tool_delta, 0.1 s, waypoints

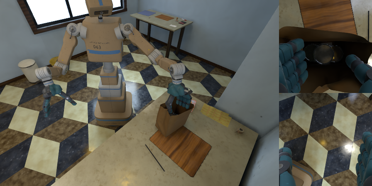R -564 814 651, 24 89 -39, -90 6 -43, 156, tips 0 -96 181, 43 93 184, 14 93 184, -14 93 184, -43 93 184. L 277 739 612, 13 94 -33, -83 -8 -56, 94, tips 0 62 180, 43 -58 183, 14 -58 183, -14 -58 183, -43 -58 183. Camera 972, 2 71 71, 100 -3 0

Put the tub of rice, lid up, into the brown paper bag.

R500500500500500500500 L508500477500495499501t500500500i500500500m500499500r500499500l500500500
